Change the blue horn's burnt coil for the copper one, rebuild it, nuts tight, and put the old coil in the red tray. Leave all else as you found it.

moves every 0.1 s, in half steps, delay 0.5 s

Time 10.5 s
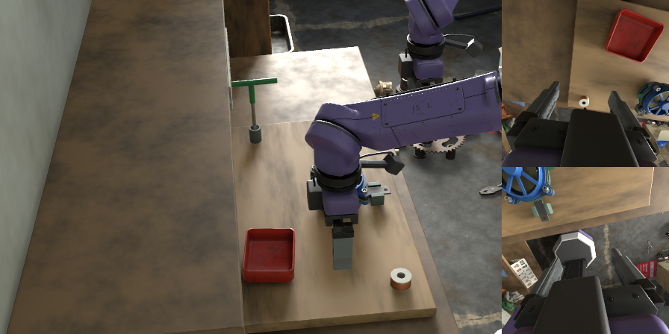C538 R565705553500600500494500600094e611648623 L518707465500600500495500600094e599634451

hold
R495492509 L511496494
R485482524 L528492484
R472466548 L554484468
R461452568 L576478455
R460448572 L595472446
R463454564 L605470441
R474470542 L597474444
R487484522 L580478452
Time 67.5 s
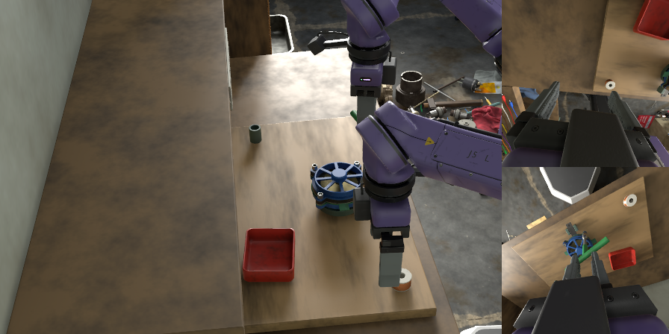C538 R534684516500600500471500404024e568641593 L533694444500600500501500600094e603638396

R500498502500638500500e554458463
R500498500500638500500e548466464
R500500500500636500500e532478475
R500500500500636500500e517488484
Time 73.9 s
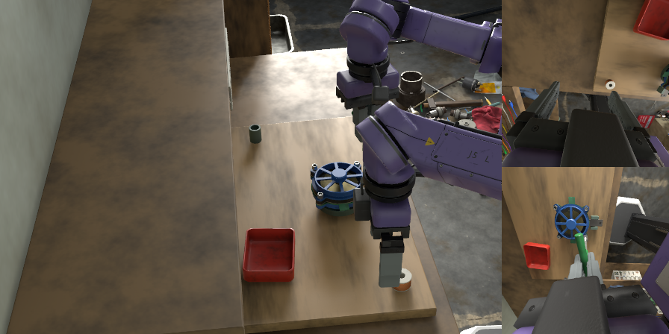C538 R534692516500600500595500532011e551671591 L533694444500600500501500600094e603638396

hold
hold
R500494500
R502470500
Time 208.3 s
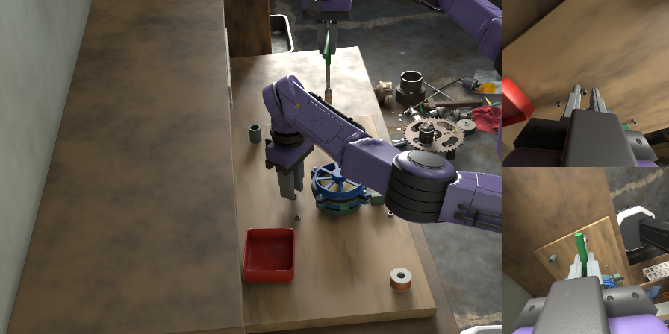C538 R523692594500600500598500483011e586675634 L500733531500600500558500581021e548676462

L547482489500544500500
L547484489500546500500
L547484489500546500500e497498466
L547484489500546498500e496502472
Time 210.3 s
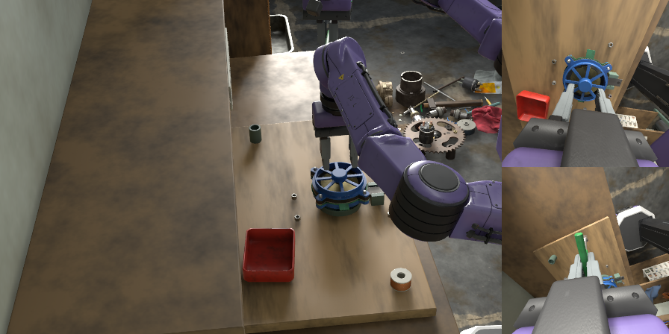C538 R523692594500600500598500483011e586676634 L524715526500600500600500506042e548669446

hold
L500502500
hold
hold
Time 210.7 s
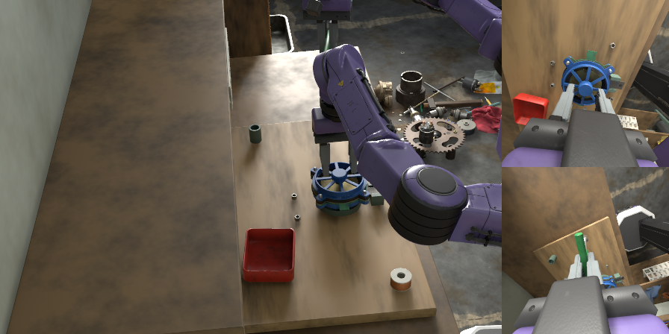C538 R523692594500600500598500483011e586676634 L524719526500600500600500507042e548671446

L502500500500500500460
L502500500500500500460
L502500500500500500460
L500500500500500500490
L500488498500500500490e500502498
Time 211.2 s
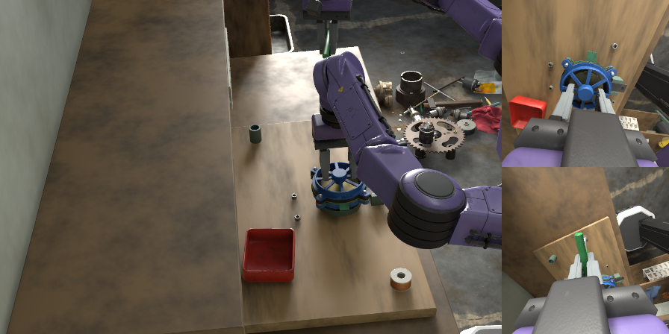C538 R523692594500600500598500483011e586676634 L523721526500600500600500507042e547673446

L499470496500500500490
L500456480
L498460451
L498472417e509490425
L496486387e515502399
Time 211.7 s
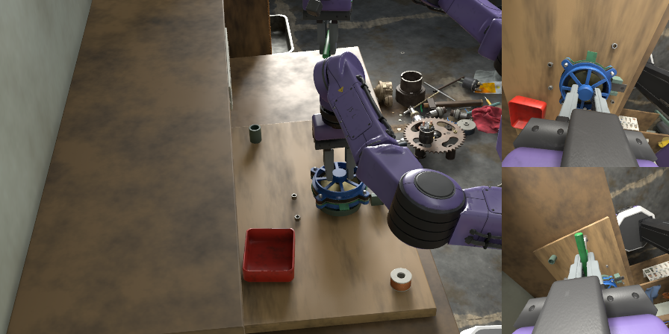C538 R523692594500600500598500483011e586676634 L524722526500600500600500507028e547673446

L495496371e522512385
L493502365500500500500e531514382
L495510364e539518386
L496522366e545528389
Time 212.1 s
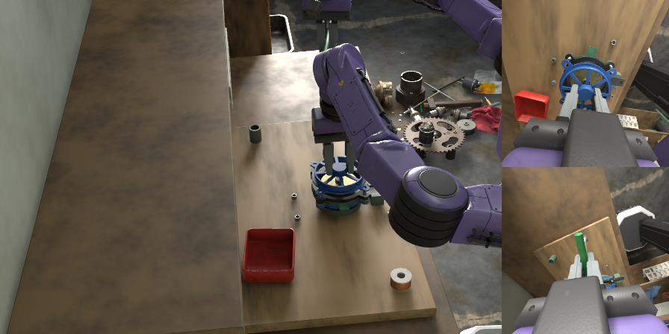C538 R523692594500600500598500483011e586675634 L523716523500600500600500507028e548670443

L495540371e549540397
L494556379
L495570401
L498574431
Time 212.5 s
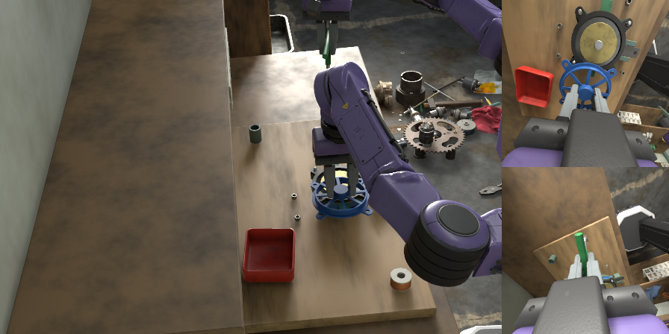C538 R523692594500600500598500483011e586676634 L522714502499600500600500507028e551671424

L500566461
L501550484e509534486
L499530494e503522495
L500514498
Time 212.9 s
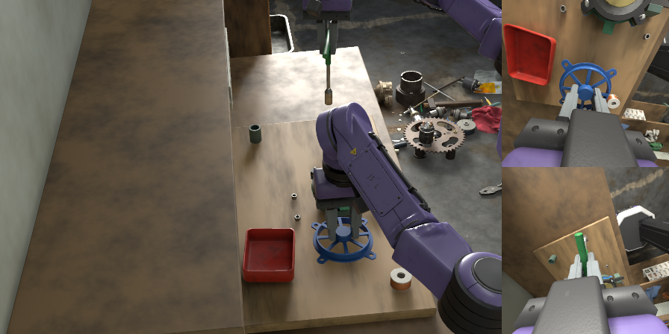C538 R523692594500600500598500483011e586675634 L521720480499600501600501507028e559677406

L500504500
hold
hold
hold
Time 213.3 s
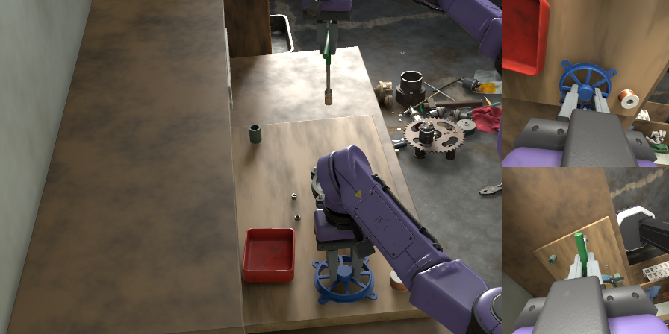C538 R523692594500600500598500483011e586675634 L521732471500600500600500507028e564684399

L500500500500500500514
hold
hold
hold
L500496500
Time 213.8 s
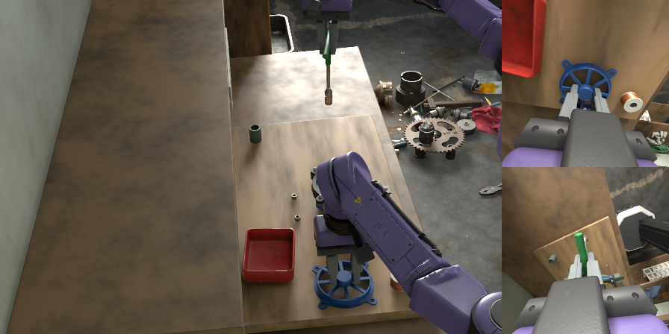C538 R523692594500600500598500483011e586675634 L521734471500600500600500507028e564685399

L500480502
L502462510
L502452540
L505452575500500500486e462470553
L505458605e447470580
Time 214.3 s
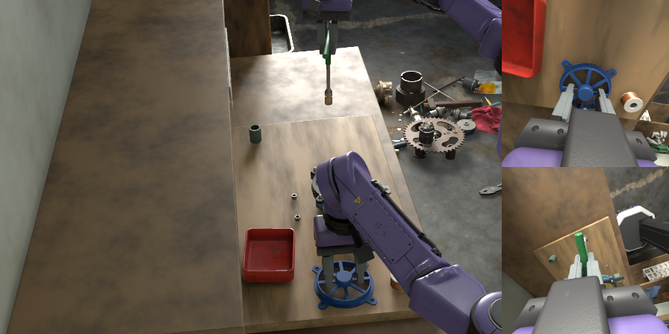C538 R523692594500600500598500483011e586676634 L521734471500600500600500506042e564685399

L505462619e447470590
L506466623e452470595
L508468623e459468600
L508470623e466470605
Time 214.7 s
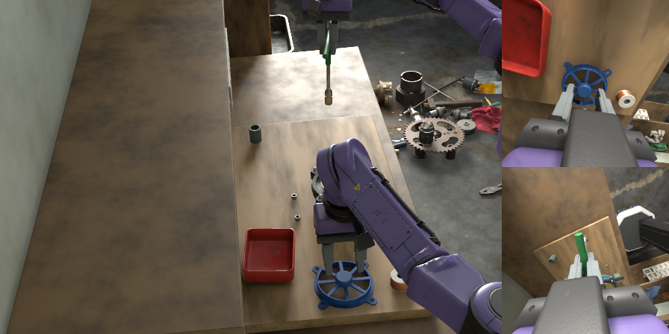C538 R523692594500600500598500483011e586675634 L521728474500600500600500507041e563682400

L506472623e473472609
L506474621e479478610
L504478613e486484605
L505496589
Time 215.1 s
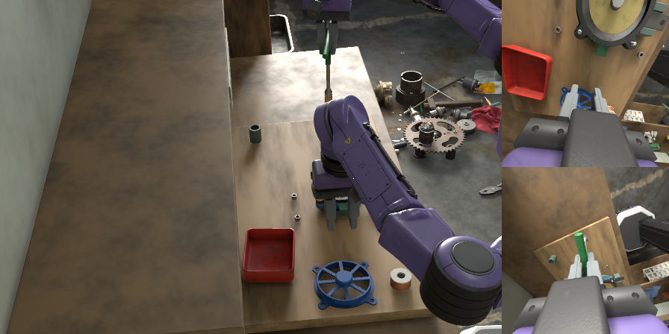C538 R523692594500600500598500483011e586675634 L522721495500600499600500506028e554677415

L503514558
L502520528
hold
hold
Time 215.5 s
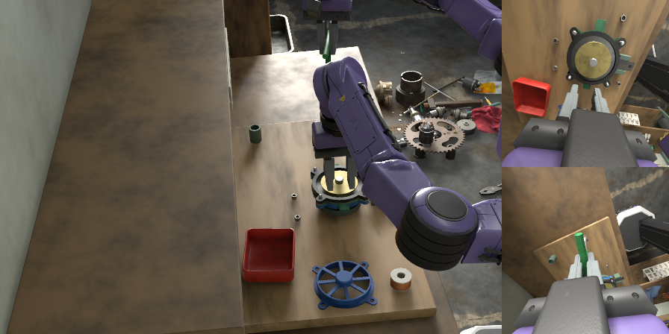C538 R523692594500600500598500483011e586676634 L523716516500600499600500507028e549671434

hold
hold
L500512500
L500526500
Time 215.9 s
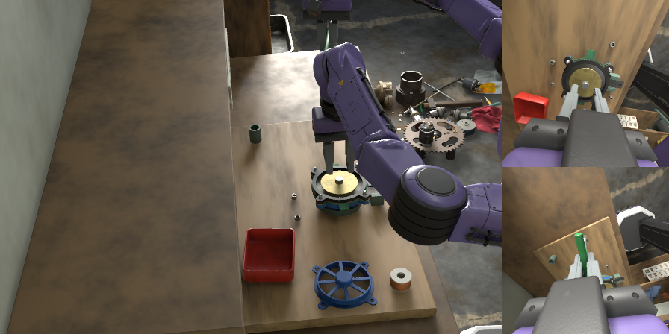C538 R523692594500600500598500483011e586675634 L524718526500600499600500506028e547671446

L500538500502502500500
L500538500
L500528500
hold
hold
